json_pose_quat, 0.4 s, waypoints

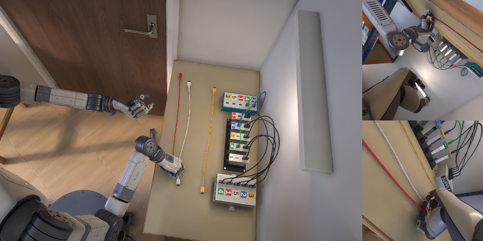R 449 -362 798, -33 -18 -93, 46 -89 1, 2, tips 18 36 105, 20 62 106, 6 44 70, -10 40 62, -21 39 56. L 615 -153 1007, 84 -51 20, 52 85 -3, 11, tips 15 -28 124, 15 -65 125, 6 -44 74, -10 -40 66, -21 -39 59. Base. Camera 205 -489 2000, 37 17 -91, 49 -87 4
{"right": {"position": [0.449, -0.362, 0.798], "rotation": [0.049, 0.954, 0.230, -0.185], "gripper": 0.002, "thumb": [0.018, 0.036, 0.105], "index": [0.020, 0.062, 0.106], "middle": [0.006, 0.044, 0.070], "ring": [-0.010, 0.040, 0.062], "little": [-0.021, 0.039, 0.056]}, "left": {"position": [0.615, -0.153, 1.007], "rotation": [0.741, 0.162, 0.613, -0.220], "gripper": 0.011, "thumb": [0.015, -0.028, 0.124], "index": [0.015, -0.065, 0.125], "middle": [0.006, -0.044, 0.074], "ring": [-0.010, -0.040, 0.066], "little": [-0.021, -0.039, 0.059]}, "base": [0.000, 0.000, 0.000]}

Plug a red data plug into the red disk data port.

{"right": {"position": [0.450, -0.360, 0.810], "rotation": [0.046, 0.953, 0.233, -0.187], "gripper": 0.000, "thumb": [0.019, 0.045, 0.100], "index": [0.020, 0.050, 0.101], "middle": [0.006, 0.044, 0.066], "ring": [-0.010, 0.041, 0.058], "little": [-0.021, 0.040, 0.054]}, "left": {"position": [0.616, -0.153, 1.006], "rotation": [0.741, 0.162, 0.614, -0.220], "middle": [0.006, -0.043, 0.074], "ring": [-0.010, -0.040, 0.065], "little": [-0.022, -0.039, 0.059]}}
